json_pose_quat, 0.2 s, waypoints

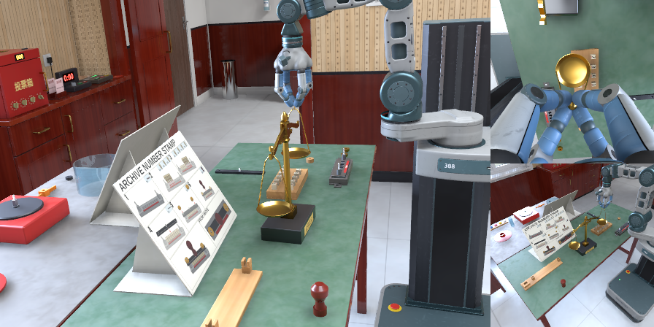R 135 -456 1067, 0 0 -100, -73 -69 0, 7, tips 0 -13 157, 13 0 157, 0 13 156, -12 0 157. Base. Camera 1637 -58 1413, -88 -34 -33, -33 94 -7
{"arm": {"position": [0.135, -0.456, 1.067], "rotation": [0.001, 0.919, -0.395, -0.002], "gripper": 0.007, "thumb": [0.000, -0.013, 0.157], "index": [0.013, 0.000, 0.157], "middle": [0.000, 0.013, 0.156], "ring": [-0.012, 0.000, 0.157]}, "base": [0.000, 0.000, 0.000]}

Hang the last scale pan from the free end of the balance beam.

{"arm": {"position": [0.177, -0.432, 1.073], "rotation": [-0.003, 0.917, -0.399, -0.001], "gripper": 0.000, "thumb": [0.000, -0.005, 0.153], "index": [0.000, 0.000, 0.150], "middle": [0.000, 0.001, 0.149], "ring": [0.002, 0.000, 0.149]}}
